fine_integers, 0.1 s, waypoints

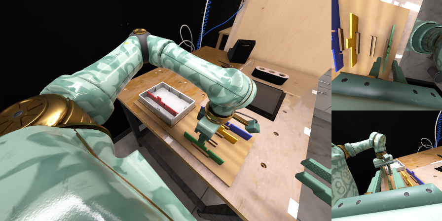R 378 -101 227, 11 99 0, 99 -11 -1, 30. L 374 98 110, 0 0 -100, -100 0 0, 30. Base. Head 46 48. Camera 139 56 468, 47 48 -74, 72 -70 0
37763,-10089,22723,-12947,-11392,-12860,3021,37442,9837,11001,-22227,22160,24,3040,0,0,0,7975,8384

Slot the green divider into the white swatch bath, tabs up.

37856,-10044,22682,-12910,-11527,-12924,3021,37409,9864,10804,-22236,22131,-34,3040,13,-28,-8,7968,8383
